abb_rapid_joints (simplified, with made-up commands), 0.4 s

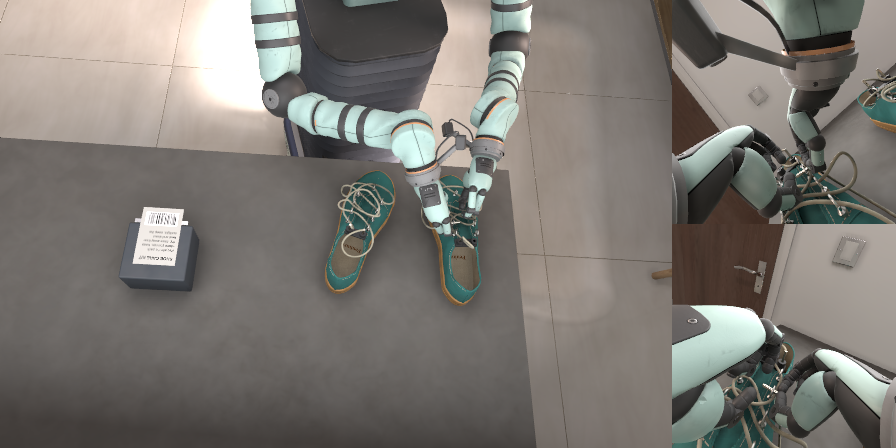R joints 46 13 -32 90 31 -83 95, 595 3 77, 20 43 -88, 96 -24 10, 0, tips 14 32 90, 16 43 92, 5 37 56. L joints 31 13 -23 101 20 -48 35, 586 30 100, 52 -33 -79, -75 26 -61, 7, tips 14 -25 91, 15 -54 92, 5 -36 62. Torso joints 249. Base. Camera 917 -356 1014, -36 14 -92, 23 97 6
T_ROB_R: MoveAbsJ [46.4,12.5,-32.3,89.7,30.8,-82.9,94.6], v10, fine, tool0;
T_ROB_R: g_MoveTo 0.0;
T_ROB_R: Set_thumb [14.5,31.9,90.4];
T_ROB_R: Set_index [16.1,43.4,92.5];
T_ROB_R: Set_middle [5.3,36.5,56.1];
T_ROB_L: MoveAbsJ [30.7,12.8,-23.3,100.5,19.5,-48.3,34.6], v10, fine, tool0;
T_ROB_L: g_MoveTo 7.0;
T_ROB_L: Set_thumb [14.5,-25.4,90.7];
T_ROB_L: Set_index [14.8,-53.6,91.6];
T_ROB_L: Set_middle [5.3,-36.4,62.2];
Set_torso [249.4];
Set_base [0.0,0.0,0.0];

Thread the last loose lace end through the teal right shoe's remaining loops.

T_ROB_R: MoveAbsJ [46.5,12.5,-32.4,89.5,30.9,-82.8,94.6], v10, fine, tool0;
T_ROB_R: g_MoveTo 0.6;
T_ROB_R: Set_thumb [15.3,35.1,88.6];
T_ROB_R: Set_index [16.8,39.4,89.8];
T_ROB_R: Set_middle [5.2,36.6,56.3];
T_ROB_L: MoveAbsJ [31.4,12.2,-23.4,99.7,19.3,-50.0,36.0], v10, fine, tool0;
T_ROB_L: g_MoveTo 7.5;
T_ROB_L: Set_thumb [14.5,-25.5,90.7];
T_ROB_L: Set_index [14.3,-53.4,92.1];
T_ROB_L: Set_middle [5.3,-36.5,62.3];
